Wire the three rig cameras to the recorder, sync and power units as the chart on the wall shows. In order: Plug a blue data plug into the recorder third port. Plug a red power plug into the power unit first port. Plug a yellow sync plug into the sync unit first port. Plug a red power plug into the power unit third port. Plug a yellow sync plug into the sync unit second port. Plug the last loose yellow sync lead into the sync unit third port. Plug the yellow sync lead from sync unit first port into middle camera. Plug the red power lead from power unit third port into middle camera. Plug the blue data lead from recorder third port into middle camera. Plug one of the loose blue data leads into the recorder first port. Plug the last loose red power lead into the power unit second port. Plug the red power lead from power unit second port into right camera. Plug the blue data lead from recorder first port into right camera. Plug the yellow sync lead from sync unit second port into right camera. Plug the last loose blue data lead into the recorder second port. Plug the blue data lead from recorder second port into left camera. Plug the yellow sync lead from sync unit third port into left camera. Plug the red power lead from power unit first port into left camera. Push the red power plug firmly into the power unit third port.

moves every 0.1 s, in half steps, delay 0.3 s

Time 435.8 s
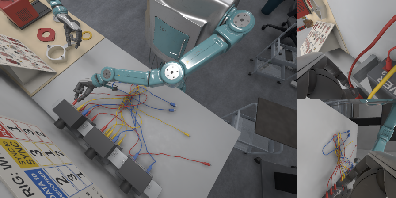C568 R401649385478572434595500468011t515528625i515565626m506544574e425597478 L412665315445534424574478437000t521460623i517444625m507455564e524624326

hold
hold
L489504462496498498500
L488504459
L487504456
hold
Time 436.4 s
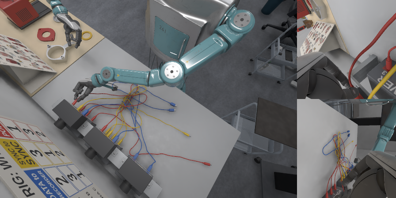C568 R401649385478572434595500468011t515528625i515565626m506544574e425597478 L412665315445535424574478437000t521460623i516444625m507456568e524624326

L489504457
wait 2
L491504463
L496506467496496503500
L498506472498496504500
L500506476500496504500
